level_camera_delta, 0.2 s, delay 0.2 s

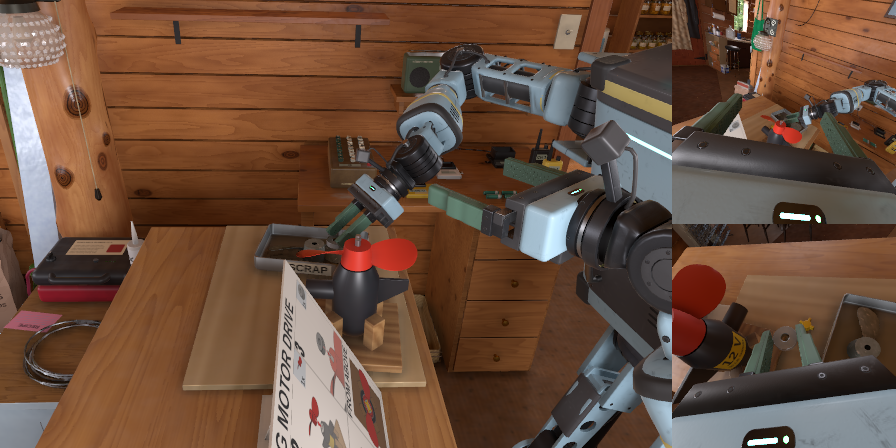R 18 502 840, -71 62 -33, -42 0 91, 33. L 160 230 502, -59 7 81, 81 -2 59, 110. Camera 658, 1 49 87, 100 -3 0

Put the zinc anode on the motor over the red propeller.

R429425457500510500467 L500500500
